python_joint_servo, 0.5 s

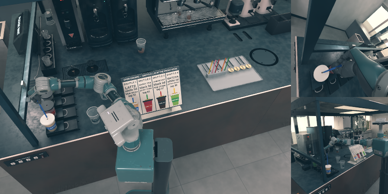R joints 83 58 -67 83 55 -81 47, 655 -377 332, 2 -2 -100, 90 -43 2, 0, tips 15 39 125, 24 53 126, 7 53 126, -10 40 63, -22 39 57. Torso joints 852. Base. Camera -23 494 1438, 2 -64 -77, -100 -3 0
arm.servo_j([1.452, 1.005, -1.166, 1.448, 0.960, -1.414, 0.821])
arm.gripper.move(0.000)
arm.move_thumb(0.015, 0.039, 0.125)
arm.move_index(0.024, 0.053, 0.126)
arm.move_middle(0.007, 0.053, 0.126)
arm.move_ring(-0.010, 0.040, 0.063)
arm.move_little(-0.022, 0.039, 0.057)
torso.move(0.852)
base.move(0.000, 0.000, 0.000)

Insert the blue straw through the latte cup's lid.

arm.servo_j([1.431, 1.005, -1.169, 1.454, 0.950, -1.395, 0.835])
arm.move_thumb(0.015, 0.042, 0.124)
arm.move_index(0.023, 0.051, 0.125)
arm.move_middle(0.006, 0.051, 0.125)
arm.move_little(-0.021, 0.039, 0.057)
